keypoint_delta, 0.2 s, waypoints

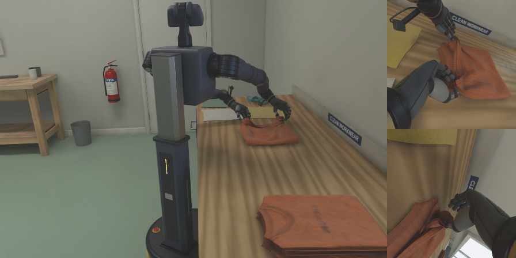R 526 633 1877, -1 56 -83, 96 23 14, 31, tips 15 24 124, 21 70 125, 4 70 125, -12 70 122, -28 73 109. L 287 630 1885, 4 57 -82, -96 -20 -19, 31, tips 15 -24 124, 21 -70 125, 4 -70 125, -12 -71 122, -27 -73 109. Base. Camera 1490, -2 34 94, 100 4 0

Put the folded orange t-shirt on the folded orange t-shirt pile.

R497485513496501501505502502t500497500i500502500m500502500r500502500l500502500 L500487515495499498504501500t500502500i500498500m500498500r500498500l500498500 B500500500
